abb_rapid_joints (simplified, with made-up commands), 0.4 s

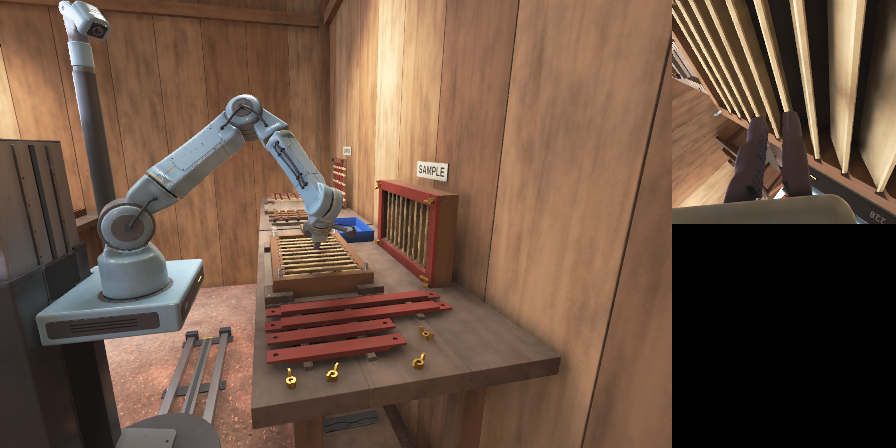R joints -21 46 -45 109 43 94 89, 540 41 111, 0 64 -77, 1 -77 -64, 14. Torso joints 498. Base. Camera 403 -865 391, 21 95 -23, 98 -21 0
MoveAbsJ [-21.1,46.3,-44.6,109.2,43.0,93.9,88.8], v10, fine, tool0;
g_MoveTo 14.1;
Set_torso [497.6];
Set_base [0.0,0.0,0.0];

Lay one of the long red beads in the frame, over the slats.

MoveAbsJ [-20.5,47.0,-48.1,105.7,39.4,92.0,91.4], v100, fine, tool0;
g_MoveTo 40.2;
Set_base [0.0,-0.3,0.0];
